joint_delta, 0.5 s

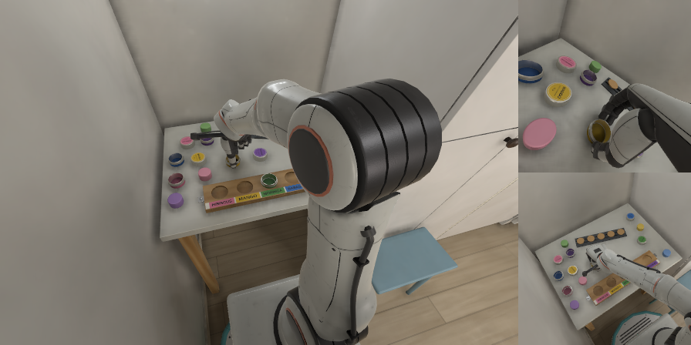R joints -10 7 117 -35 26 34, 630 81 31, -1 0 -100, 99 -14 -1, 49, tips 21 32 176, 33 103 178, 9 102 178, -14 58 89, -30 57 80. Torso joints 417. Camera 17 137 622, 65 -17 -74, -25 -97 0

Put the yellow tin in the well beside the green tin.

R501455521528522451484t501510499i500494500m500497499r500501493l500502494
